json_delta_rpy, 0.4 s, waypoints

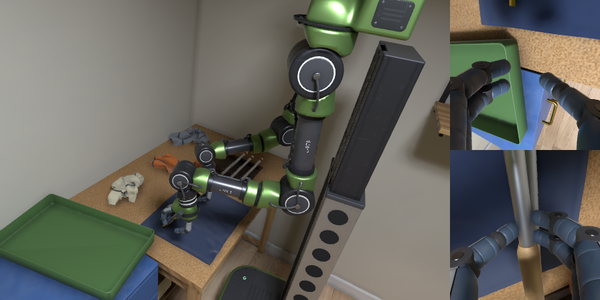R 422 26 63, 35 -6 -93, 93 -13 36, 11, tips 0 -14 145, 12 14 146, -12 14 147. L 394 288 143, 42 -6 -91, -90 13 -42, 30, tips 0 24 146, 12 -23 146, -12 -23 146. Base. Camera 36 956 939, 25 -81 -52, -92 -37 13

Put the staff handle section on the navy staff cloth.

{"right": {"position": {"x": 6.2, "y": 41.7, "z": -32.0}, "rotation": {"roll": 0.0, "pitch": -3.9, "yaw": 0.1}, "grip": 0.00, "thumb": {"thumb_x": 0.0, "thumb_y": 11.4, "thumb_z": -4.8}, "index": {"index_x": 0.0, "index_y": -9.8, "index_z": -3.4}, "middle": {"middle_x": 0.0, "middle_y": -11.4, "middle_z": -4.3}}, "left": {"position": {"x": -0.1, "y": 0.2, "z": -0.1}, "thumb": {"thumb_x": 0.0, "thumb_y": -0.1, "thumb_z": 0.0}, "index": {"index_x": 0.0, "index_y": -0.4, "index_z": -0.4}, "middle": {"middle_x": 0.0, "middle_y": -0.6, "middle_z": 0.1}}, "base": {"forward": 0.2, "left": 0.0, "turn_left": 0.0}}
